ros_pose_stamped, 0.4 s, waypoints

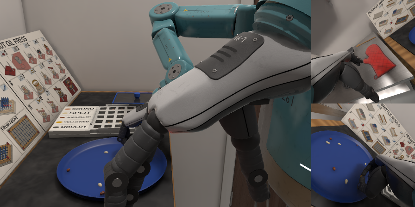R 432 -204 27, 5 -1 -100, 96 -29 5, 0, tips 17 36 106, 19 54 107, 7 44 68. L 446 244 237, 0 0 -100, -100 0 0, 96, tips 15 12 123, 21 -106 124, 4 -106 125. Base. Camera 517 422 391, -20 -92 -35, -98 21 0
right_pose: {position: {x: 0.4323, y: -0.2044, z: 0.0267}, orientation: {x: 0.803, y: 0.596, z: 0.017, w: 0.021}}
right_gripper: {position: 0.0000}
right_thumb: {thumb_x: 0.0174, thumb_y: 0.0365, thumb_z: 0.1055}
right_index: {index_x: 0.0188, index_y: 0.0543, index_z: 0.1074}
right_middle: {middle_x: 0.0067, middle_y: 0.0436, middle_z: 0.0678}
left_pose: {position: {x: 0.4460, y: 0.2437, z: 0.2368}, orientation: {x: 0.707, y: -0.707, z: 0.001, w: 0.000}}
left_gripper: {position: 0.0960}
left_thumb: {thumb_x: 0.0152, thumb_y: 0.0120, thumb_z: 0.1231}
left_index: {index_x: 0.0212, index_y: -0.1057, index_z: 0.1242}
left_middle: {middle_x: 0.0041, middle_y: -0.1062, middle_z: 0.1253}
base: {forward: 0.0000, left: 0.0000, turn_left: 0.000}

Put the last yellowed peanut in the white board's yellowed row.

right_pose: {position: {x: 0.4319, y: -0.2059, z: 0.0319}, orientation: {x: 0.803, y: 0.596, z: 0.017, w: 0.021}}
right_thumb: {thumb_x: 0.0176, thumb_y: 0.0383, thumb_z: 0.1045}
right_index: {index_x: 0.0189, index_y: 0.0520, index_z: 0.1060}
right_middle: {middle_x: 0.0067, middle_y: 0.0446, middle_z: 0.0644}
base: {forward: -0.0002, left: -0.0002, turn_left: 0.000}
